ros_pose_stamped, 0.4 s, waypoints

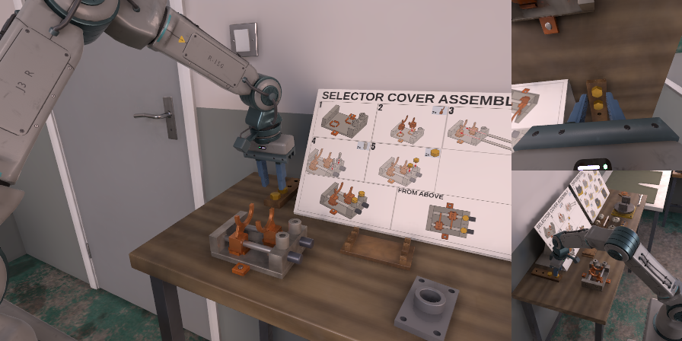R 648 -110 62, 20 -1 -98, 5 100 0, 34. Base. Camera -18 -437 373, 82 46 -35, 47 -88 -5
pose: {position: {x: 0.6480, y: -0.1096, z: 0.0616}, orientation: {x: 0.023, y: 0.995, z: -0.002, w: 0.102}}
gripper: {position: 0.0344}
base: {forward: 0.0000, left: 0.0000, turn_left: 0.000}

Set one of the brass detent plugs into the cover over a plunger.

pose: {position: {x: 0.6533, y: -0.1095, z: 0.0337}, orientation: {x: 0.031, y: 0.994, z: -0.003, w: 0.101}}
base: {forward: 0.0001, left: 0.0000, turn_left: 0.000}
